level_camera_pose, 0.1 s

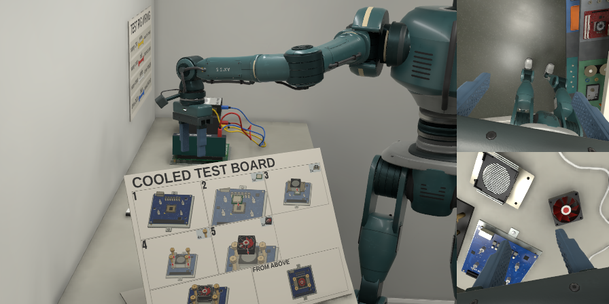R -75 532 1554, 3 100 -8, -63 9 77, 60. L 606 326 1259, 0 100 0, -93 0 37, 110. Base. Camera 678, 1 33 95, 100 -3 0
R481633638503600492437509577060 L652581565500600500407500537110 B500500500

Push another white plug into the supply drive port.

R468638632491597476426510566060
